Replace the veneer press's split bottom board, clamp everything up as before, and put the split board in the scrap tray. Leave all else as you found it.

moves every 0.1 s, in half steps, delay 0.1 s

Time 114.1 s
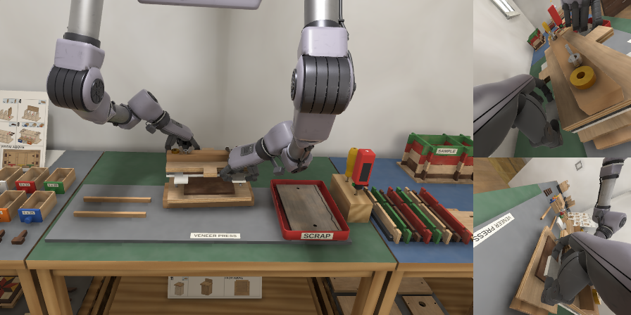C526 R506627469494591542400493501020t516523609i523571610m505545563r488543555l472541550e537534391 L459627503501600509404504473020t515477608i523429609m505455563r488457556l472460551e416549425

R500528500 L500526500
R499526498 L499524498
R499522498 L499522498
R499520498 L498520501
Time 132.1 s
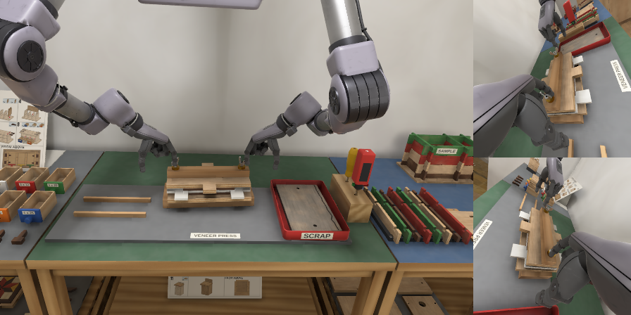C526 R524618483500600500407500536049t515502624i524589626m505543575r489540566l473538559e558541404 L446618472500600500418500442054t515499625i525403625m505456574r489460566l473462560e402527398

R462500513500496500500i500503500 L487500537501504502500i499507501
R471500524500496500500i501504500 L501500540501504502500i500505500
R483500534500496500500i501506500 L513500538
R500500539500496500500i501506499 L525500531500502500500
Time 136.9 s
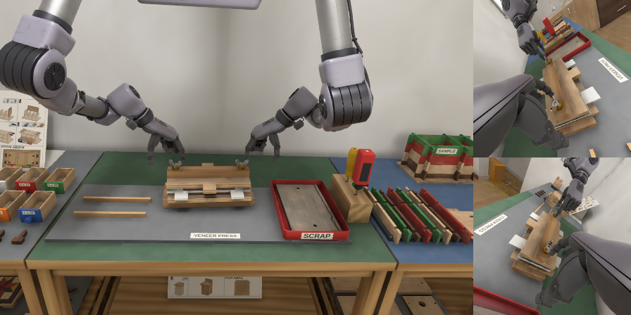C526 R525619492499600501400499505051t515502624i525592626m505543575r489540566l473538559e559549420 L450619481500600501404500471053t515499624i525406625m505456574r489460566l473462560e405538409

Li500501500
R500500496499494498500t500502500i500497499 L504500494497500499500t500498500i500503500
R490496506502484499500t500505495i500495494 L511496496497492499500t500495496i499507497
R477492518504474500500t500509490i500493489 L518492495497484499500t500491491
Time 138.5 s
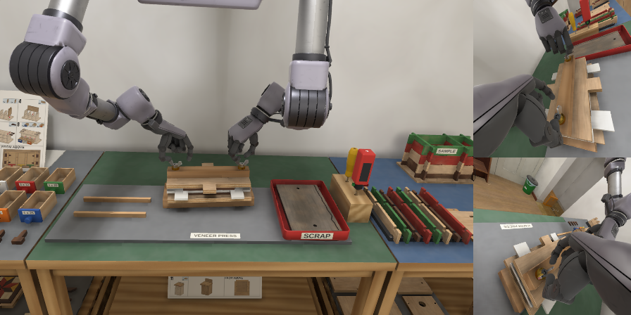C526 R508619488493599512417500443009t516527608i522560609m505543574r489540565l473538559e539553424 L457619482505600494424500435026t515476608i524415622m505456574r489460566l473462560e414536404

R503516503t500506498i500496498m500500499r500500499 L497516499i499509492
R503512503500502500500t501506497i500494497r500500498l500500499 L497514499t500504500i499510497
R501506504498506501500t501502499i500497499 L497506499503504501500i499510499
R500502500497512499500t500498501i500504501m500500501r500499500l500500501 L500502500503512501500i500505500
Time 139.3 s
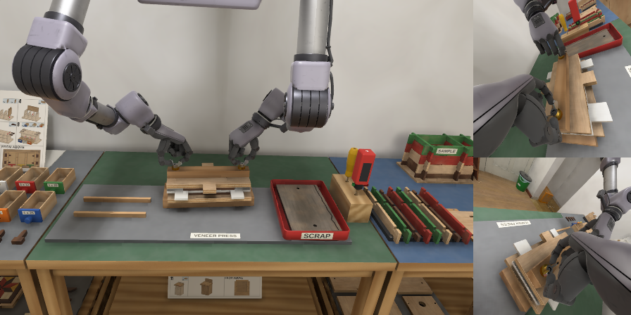C526 R509622489494599510412499452008t516530608i522562609m505543574r489540565l473538559e540553425 L457623482503600495418500443014t515473608i523433610m505456574r489460566l473462560e414538406

R502502499493538498500 L502500499505536502500t500501500
R502502499493538498500 L501500497505536502500t500496499i500505498m500500499r500500499l500500499
R502500499493538498500t501500500i500500501 L501500497507536502500t500492498i499508497m500500497r500500497l500500497
R502500499493538498500 L500502496506538500500i499508496
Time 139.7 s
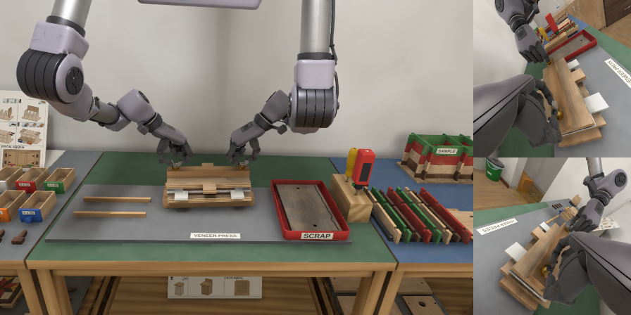C526 R509623489497600505402498480011t515528609i522565609m505543574r489540566l473538559e542552421 L457622483500600500405500470013t516473608i523435610m505457574r489460566l473463559e413541410

R500500500493538498500 L501500497506538500500i499507497m500500497r500500497l500500497
R500502500493538498500 L499500498508538499500t500499500i500505499m500500497r500500497
R500502500493538498500t502501500 L499500498508536499500t500501500i500503499m500500497l500500498
R502500499493538498500 L499500498506536500500t500502500i500501499m500500497r500500497l500499498
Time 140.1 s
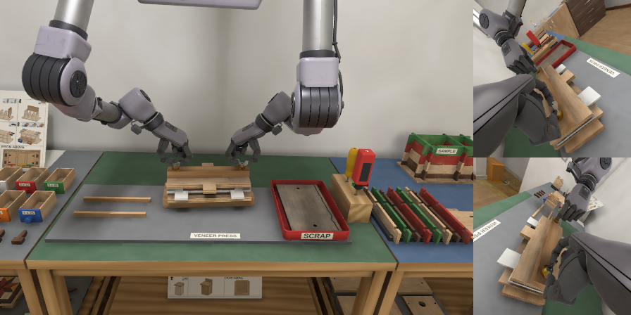C526 R509623489499600500400499509012t515527609i522565610m505543574r489540566l473538559e543550416 L457623482501600506400502497007t516469607i522438609m505457570r489460562l473463556e413543413

R502500499494536500500 L499500498506536498500t499502500i500501499r500499498
R500500500494536502500 L499500498505536496500r500499500l500499500
R500500500494538502500t502501499 L499500498505536496500i500501500m500500501r500499502l500500501
R502502499493538503500 L499500498505536496500i500500501m500500503r500500503l500500502
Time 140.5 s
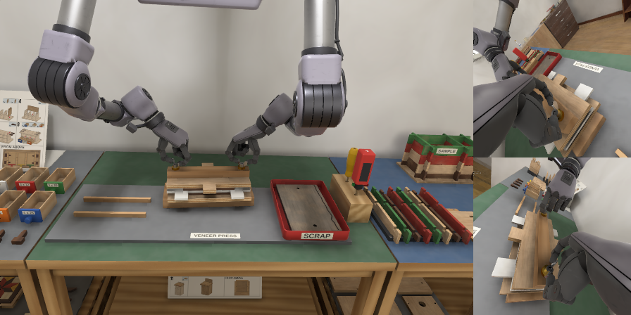C526 R509623489498600494407501536011t515528609i523565610m505543574r489540566l473538559e543548412 L458622482505599510403503524009t517471608i522437609m505457567r488459559l473462554e413545417

R502502499493534503500 L497500499506534498500t499501500l500500502
R500500500494530500500i500499499 L497500499506530498500m500500503r500501502l500500502
R500500500496522500500 L499502498504520499500i500501499m500500502r500501502l500501502
R500500500498512501500 L500502500502512499500m500500502
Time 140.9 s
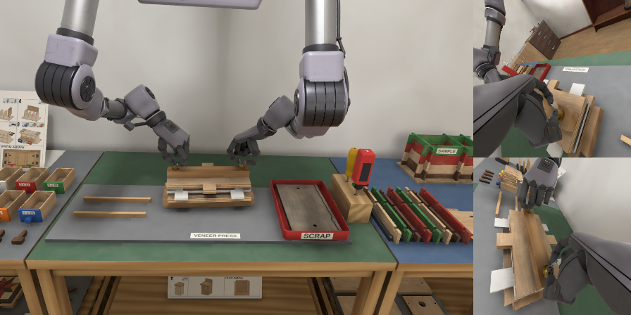C526 R510623489495599490418501557011t515528608i523565610m505543574r489540566l473538559e542546408 L458622482510599513411503546010t517472608i522436610m505457570r489459562l473462556e413547421

Lt499500501
Ri500499500 Lm500500501r500500501l500500501
Rt502502499 Lm500500501
hold
hold
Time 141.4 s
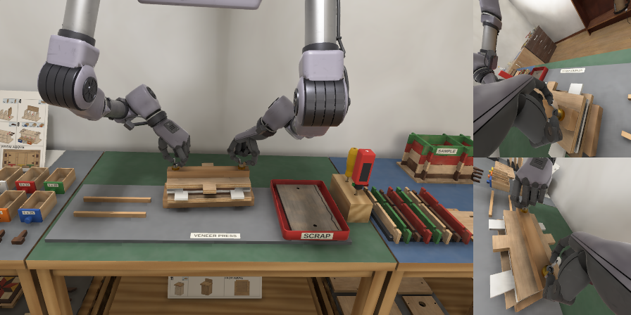C526 R510623488494599489422502563011t515528608i523565609m505543574r489540566l473538559e542546408 L458622482511598513415503552011t517472608i522436610m505457573r489460564l473462558e414548422

R500498500502496499500 L499500498500496500500
R500498500502490499500 L497498499498490501500
R498496501504482499500 L498496501496482501500r500500501
R498492501504476499500t502499500i500502500 L498494501494476502500
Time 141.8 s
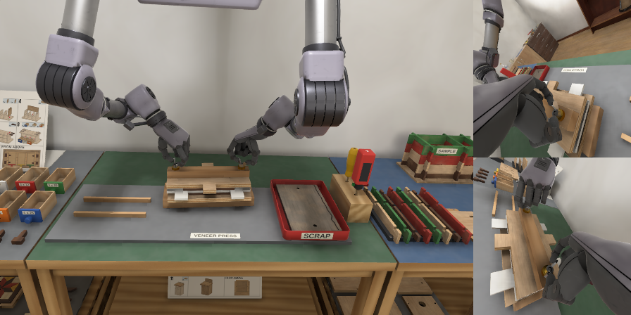C526 R510622489495599490419502558011t516528608i523565610m505543574r489540566l473538559e542546408 L458622482510599513412503548011t516472608i522436610m505457573r489460565l473462558e414547421

R497488499504476499500t501494501i500506500 L498490501497476503500i500501500r500500499
R497482499503478497500t501491501i501510500 L499482503497478503500t501501500i500499500r500500499
R497472499504478499500t499487501i501511501 L500470500496478501500
R501464502504480499500t498488505i501511505 L498462501496478501500t500504500i500495500r500500501
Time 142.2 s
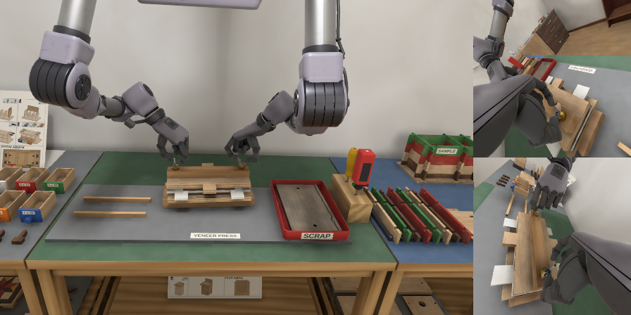C526 R509620488498600493411502545018t517524609i523570610m505543574r489540566l473538559e543547410 L457620482506599511406502533011t516472609i522437610m505457573r489460564l473462558e412545418

R506466500504482499500t498488509i501511509 L493466498496478501500t500506500i501493500m500500501l500500501
R513476499503482501500t499489513i501511513 L486478501496478501500t499509500i501490500
R522488502503482501500t500490511i501510511 L476490499496474500500t499511502i501489501r500500501
R534496504504482499500t500494506 L468496500494470500500t499511506i501489506
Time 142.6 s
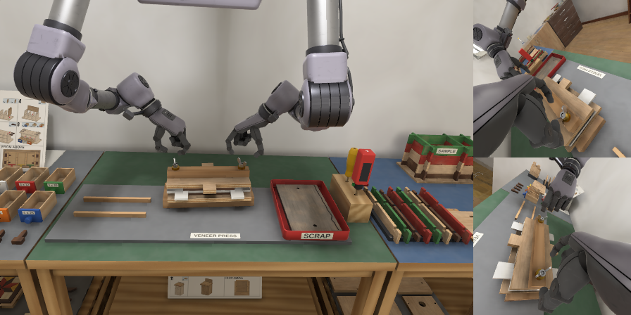C526 R511613489499600496405500530044t515507620i524588622m505543574r489540566l473538559e545547410 L455613483503600508401502514023t516480609i523427610m505457574r489460565l473462559e408542414

R537500501502480499500i500502502 L463500497494468500500t500511510i501489510
R537500503503480501500 L461500498494466502500t500511513i501489513
R540500504504480500500t500499500 L461500498493464503500t500510510i500493510
R537502503504482499500 L463500499494468500500
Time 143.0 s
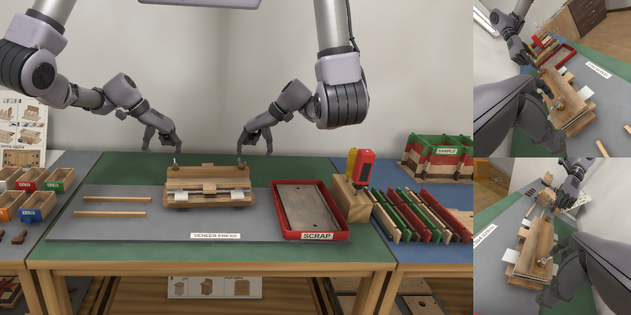C526 R518613489500600498402500517050t515503624i525591626m505543574r489540566l473538559e554547414 L448613482501600504400502493042t515492619i524414620m505457574r489460566l473462559e398537412

R529502502502484499500 L470502499496474500500i500498502
R520508501502488499500t500499500 L478508498496480501500
R511520500 L491520499
R505528496 L498528501
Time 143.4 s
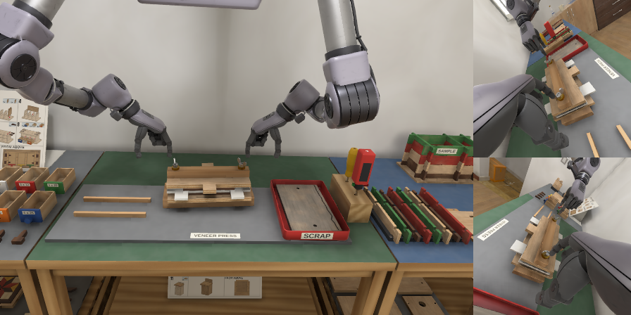C526 R525614490500600500400500505051t515502624i525591626m505543574r489540566l473538559e561547417 L441614482500600500404500471051t515498625i525409626m505457574r489460566l473462559e391533411

R500526494 L502526506
R496520491 L504520509
R495510487 L507510512
R494502485 L509502512
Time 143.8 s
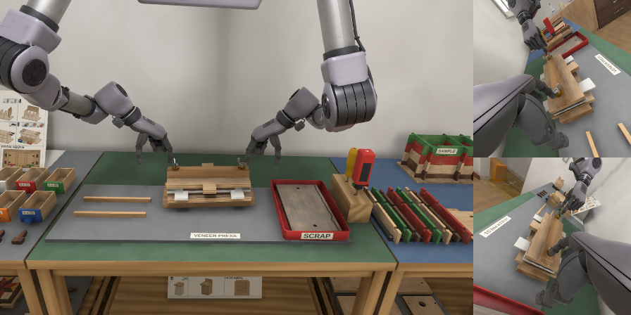C526 R525619488500600500400500505051t515501624i525591626m505543574r489540566l473538559e559547417 L441619483500600500404500472051t515498624i525409626m505457574r489460566l473462559e395536412

R495500487 L510500509
R493500488 L507500508
Ri501505499 Li500496499
R497502493498498501500i501506499 L503500503i501493499
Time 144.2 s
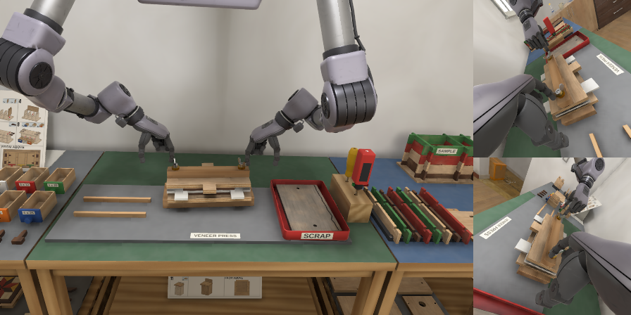C526 R524619487500600501400500506049t515501624i524587626m505543574r489540566l473538559e558547415 L443619484500600500404500472048t515498624i524414626m505457574r489460566l473462559e397537413

Ri501508499 Li501492499
Ri501509499 Li501490499
R500500496i501510499 L501498502i501489499
R505496502i501511499 L497494497i501488498
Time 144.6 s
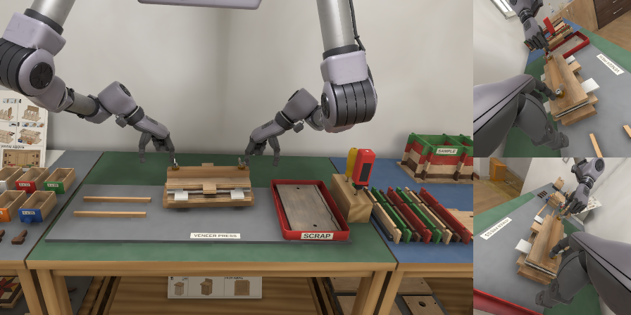C526 R524619486500600500400500506049t515501624i524587626m505543574r489540566l473538559e558547415 L443619485500600500404500472048t515498624i524414626m505457574r489460566l473462559e397538413

R507488506 L493488492i501488498
R507476508i501509498 L493478492500498500500i501489498
R507464508 L494466496
R506452504i500500499 L494452496
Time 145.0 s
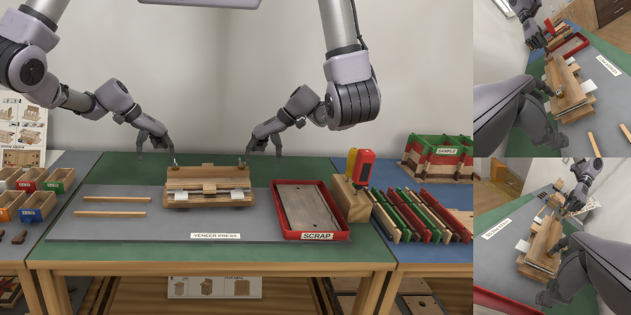C526 R526616488500600500400500505054t515501624i525597625m505543574r489540566l473538559e560547415 L441616483500600500404500471054t515498624i525403624m505457574r489460566l473462559e394535412

R507444502t500498500i500497501 L492444497t500503500i500501501
R511452502t500494500i500500501 L489450498t500507500i500500501
R516458502t500491500i500504501 L487458499t500509500i500498501
R516462502t500490499 L484462498t500511499i500494500
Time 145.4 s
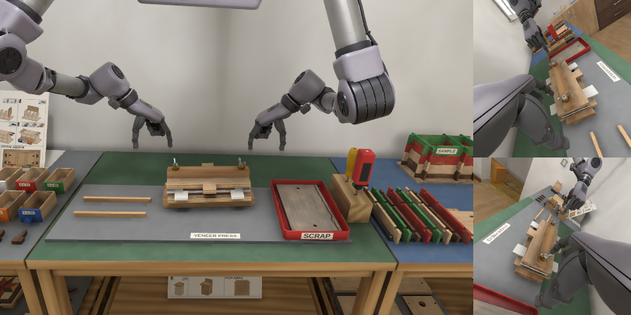C526 R528605488500600500400500505058t515497624i525597625m505543574r489540566l473538559e566544415 L439604483500600500404500471060t515503625i525401625m505457574r489460566l473462559e385530412

R515464501t500492499i500506500 L482464498
R516464502i500505499 L482464498
R516466502 L482466498
R514470503 L487470499
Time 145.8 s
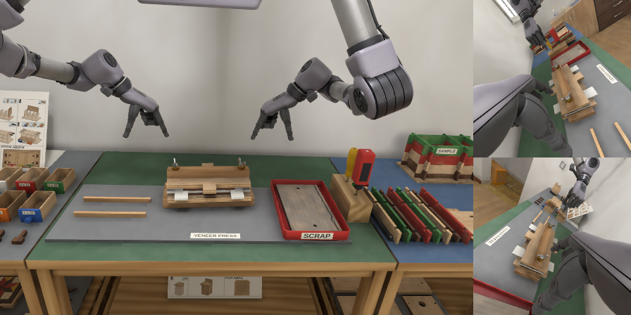C526 R531596489500600500400500505070t515488623i526604625m505543574r489540566l473538559e574541415 L436596482500600500404500471071t515512623i526395625m505457574r489460566l473462559e374522415

R509478501 L490478497
R506488500
L497498499
L500500500
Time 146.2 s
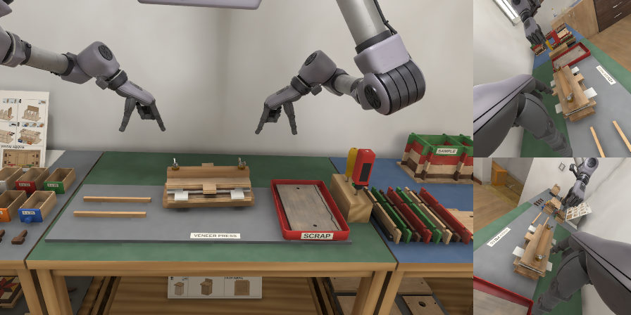C526 R533592489500600500400500505069t515488623i525601626m505543574r489540566l473538559e580538416 L434593482500600500404500471071t515512623i526395625m505457574r489460566l473462559e366517418

hold
hold
hold
hold
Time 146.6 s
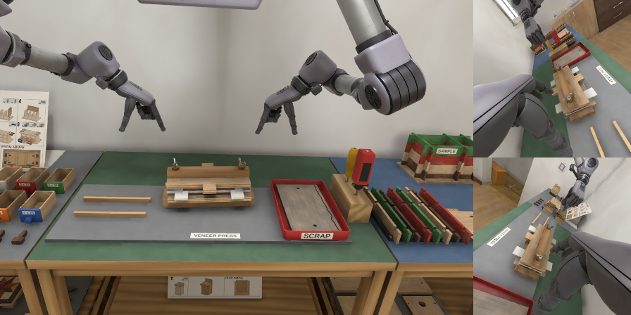C526 R533592489500600500400500505069t515488623i525601626m505543574r489540566l473538559e580538416 L434593482500600500404500471071t515512623i526395625m505457574r489460566l473462559e366516418

hold
hold
hold
hold
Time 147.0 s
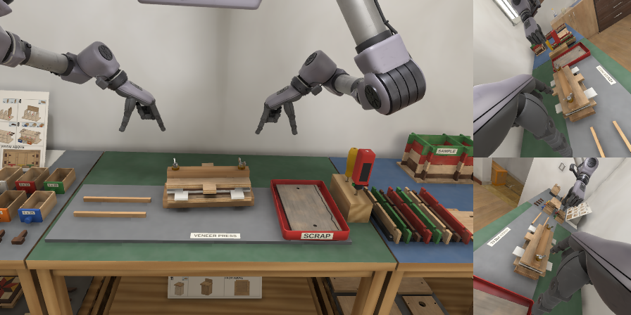C526 R533592489500600500400500505069t515488623i525601626m505543574r489540566l473538559e580538416 L434593482500600500404500471071t515512623i526395625m505457574r489460566l473462559e366517418

done
